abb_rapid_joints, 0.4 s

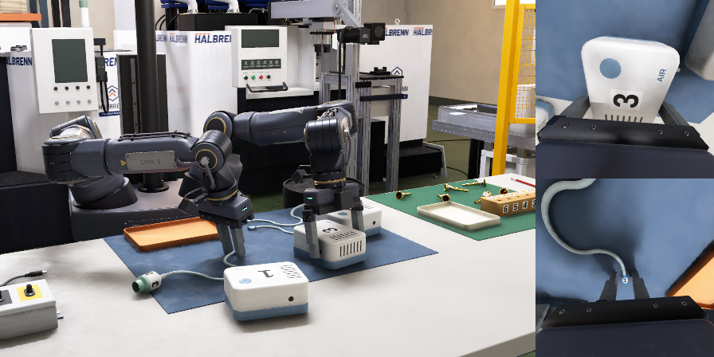R joints 3 84 74 63 -75 88 -63, 535 83 14, -13 22 -97, -85 -52 -1, 25. L joints 35 68 72 69 -89 84 47, 636 272 33, 20 6 -98, -30 95 -1, 110. Torso joints 480. Camera 1726 -245 466, -92 31 -24, 32 95 0
T_ROB_R: MoveAbsJ [3.3,84.5,73.9,62.9,-75.4,88.3,-62.8], vmax, fine, tool0;
T_ROB_R: g_MoveTo 25.0;
T_ROB_L: MoveAbsJ [34.5,67.7,72.2,68.6,-88.5,84.3,47.4], vmax, fine, tool0;
T_ROB_L: g_MoveTo 109.8;
Set_torso [480.0];

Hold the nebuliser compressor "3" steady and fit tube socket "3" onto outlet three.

T_ROB_R: MoveAbsJ [3.3,84.3,73.9,62.9,-75.3,88.4,-62.9], vmax, fine, tool0;
T_ROB_R: g_MoveTo 0.0;
T_ROB_L: MoveAbsJ [34.5,67.6,72.2,68.6,-88.4,84.4,47.3], vmax, fine, tool0;
T_ROB_L: g_MoveTo 60.0;
